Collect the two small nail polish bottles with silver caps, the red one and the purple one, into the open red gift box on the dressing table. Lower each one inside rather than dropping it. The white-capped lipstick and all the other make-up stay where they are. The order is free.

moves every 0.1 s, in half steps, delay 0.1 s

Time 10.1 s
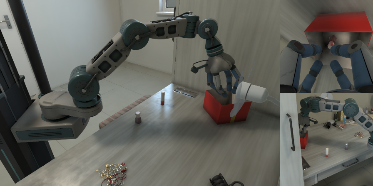C529 R585592410536591478565493576032t500474657i525500657m500525657r475500657e493534419

R394502494512504497500
R392508494512504497500i501500500
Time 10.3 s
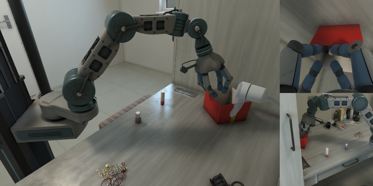C529 R572591409537591481566488574033t500474657i525500657m500525657r474500657e482526412

R393508492512504499500
R393508492512506499500
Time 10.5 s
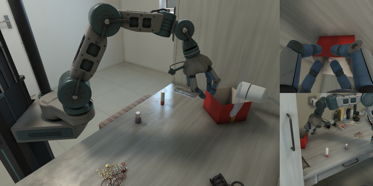C529 R563591409539591483567485573033t500474657i525500657m500525657r474500657e470519406

R393508492512506499500
R393508492514504499500
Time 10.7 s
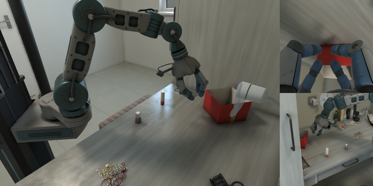C529 R549592408540591487569480570033t500474657i526500657m500525657r474500657e460515401

R393508492514504499500
R393508492512506499500
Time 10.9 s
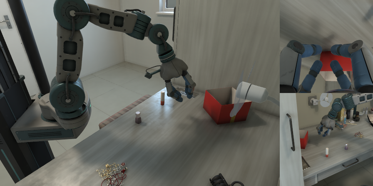C529 R538593407541591490569476568033t500474657i526500657m500525657r474500657e449512395

R395508491512506499500
R396508493513504501500
